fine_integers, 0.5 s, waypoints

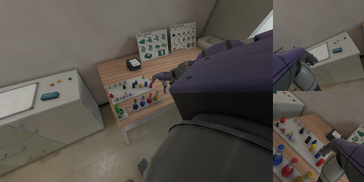R 292 -453 130, 3 0 -100, 99 -12 3, 96, tips 15 -10 123, 24 102 125, 6 105 125, -10 40 66. L 446 265 445, 0 0 -100, -100 0 0, 96, tips 15 12 123, 21 -106 124, 4 -106 125, -13 -107 122. Base. Head -45 50. Camera 102 -54 578, 45 -45 -77, -71 -71 0
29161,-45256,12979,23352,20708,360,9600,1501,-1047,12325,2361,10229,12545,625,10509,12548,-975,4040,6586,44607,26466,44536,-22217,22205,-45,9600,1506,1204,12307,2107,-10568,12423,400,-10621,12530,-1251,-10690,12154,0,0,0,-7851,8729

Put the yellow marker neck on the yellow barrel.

37866,-49343,11224,23840,20334,197,5291,1512,1818,12454,2349,8191,12582,620,8196,12548,-974,4033,6557,44651,26455,44522,-22218,22207,-41,9600,1506,1204,12307,2107,-10568,12423,400,-10621,12530,-1251,-10690,12154,-1,1,1,-7848,8729
